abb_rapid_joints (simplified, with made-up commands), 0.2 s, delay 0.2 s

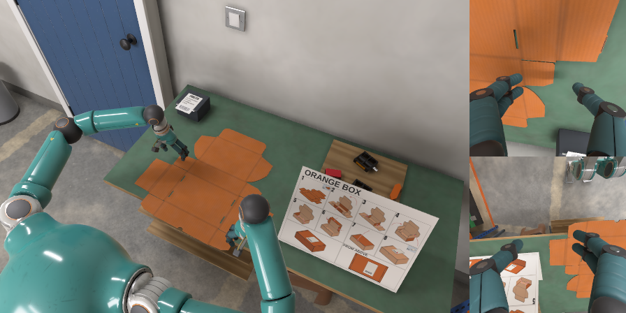R joints -3 98 71 120 -63 114 135, 329 -392 205, 1 3 -100, 3 100 3, 79, tips 0 -49 145, 12 47 147, -12 47 147. L joints 118 50 -71 82 -90 84 146, 621 68 68, 14 -13 -98, 6 99 -12, 79, tips 0 49 146, 12 -47 147, -12 -47 147. Torso joints 313. Base. Camera -62 -530 1161, 56 27 -79, 44 -90 1
T_ROB_R: MoveAbsJ [-3.4,98.5,71.3,120.2,-62.6,114.3,134.7], v10, fine, tool0;
T_ROB_R: g_MoveTo 78.9;
T_ROB_R: Set_thumb [0.0,-48.5,145.4];
T_ROB_R: Set_index [11.5,47.5,146.6];
T_ROB_R: Set_middle [-11.5,47.5,146.6];
T_ROB_L: MoveAbsJ [118.1,49.8,-71.5,81.7,-90.0,83.5,145.6], v10, fine, tool0;
T_ROB_L: g_MoveTo 79.3;
T_ROB_L: Set_thumb [0.0,49.0,145.9];
T_ROB_L: Set_index [11.5,-47.5,146.8];
T_ROB_L: Set_middle [-11.5,-47.5,146.8];
Set_torso [312.9];
Set_base [0.0,0.0,0.0];

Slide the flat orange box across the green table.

T_ROB_R: MoveAbsJ [7.3,96.4,59.2,119.2,-65.5,111.6,135.8], v300, fine, tool0;
T_ROB_R: g_MoveTo 79.5;
T_ROB_R: Set_thumb [0.0,-48.9,145.4];
T_ROB_R: Set_index [11.5,47.8,146.6];
T_ROB_R: Set_middle [-11.5,47.8,146.6];
T_ROB_L: MoveAbsJ [118.0,49.8,-71.5,81.7,-90.0,83.5,145.6], v10, fine, tool0;
T_ROB_L: g_MoveTo 79.6;
T_ROB_L: Set_thumb [0.0,49.2,145.9];
T_ROB_L: Set_index [11.5,-47.6,146.8];
T_ROB_L: Set_middle [-11.5,-47.6,146.8];
Set_base [-0.1,0.2,0.0];
